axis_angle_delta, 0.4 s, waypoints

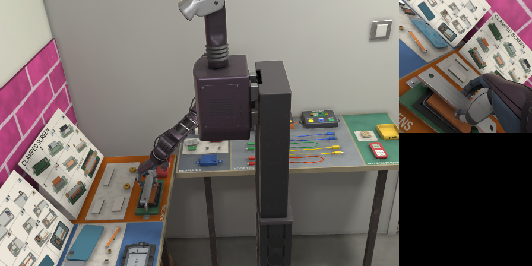R 355 -131 67, 0 0 -100, 100 0 0, 27, tips 13 19 104, 20 58 105, 5 59 105, -9 36 47, -18 35 42. Base. Camera 0 1174 1072, 9 -85 -51, -100 -6 -8

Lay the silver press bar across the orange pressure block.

position: 0.0 -0.1 -0.6; gripper: 1.2; thumb: 0.2 2.3 -0.7; index: -0.1 -1.2 -0.3; middle: 0.0 -1.1 -0.4; ring: 0.0 0.0 0.0; little: 0.0 0.0 0.0
base: 0.0 0.0 0.0
